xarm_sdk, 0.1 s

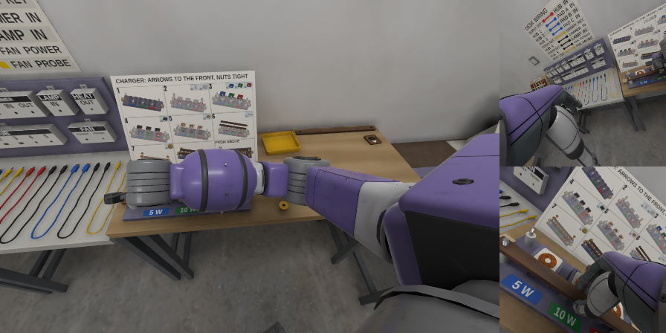R 488 -40 61, -1 -4 -100, 90 -44 1, 16, tips 15 31 124, 24 63 125, 6 63 125, -10 43 56. L 240 360 378, 0 0 -100, -100 0 0, 96, tips 15 12 123, 21 -106 124, 4 -106 125, -13 -107 122. Base. Head -32 49. Camera 149 -41 502, 56 -35 -75, -53 -85 0
right.set_servo_cartesian([487.8, -40.1, 60.7, 179.5, 2.0, 64.0])
right.set_gripper_position(145)
right.move_thumb(14.9, 31.4, 124.1)
right.move_index(23.7, 62.8, 124.9)
right.move_middle(6.0, 62.8, 124.6)
right.move_ring(-10.0, 42.8, 55.8)
left.set_servo_cartesian([240.0, 360.2, 377.5, -179.9, 0.0, -90.0])
left.set_gripper_position(850)
left.move_thumb(15.1, 12.0, 123.1)
left.move_index(21.1, -105.7, 124.2)
left.move_middle(4.0, -106.2, 125.3)
left.move_ring(-12.5, -106.9, 121.5)
base.move(0.0, 0.0, 0.0)
head.move(-31.8, 48.7)

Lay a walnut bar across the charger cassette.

right.set_servo_cartesian([487.1, -40.0, 60.2, 179.5, 2.0, 64.1])
right.set_gripper_position(28)
right.move_thumb(14.9, 33.3, 123.6)
right.move_index(23.7, 62.3, 124.5)
right.move_middle(6.0, 62.4, 124.1)
right.move_ring(-9.9, 42.8, 55.7)
left.set_servo_cartesian([240.0, 360.0, 377.3, -180.0, 0.0, -90.0])
base.move(-0.1, -0.1, 0.0)
head.move(-31.6, 48.6)
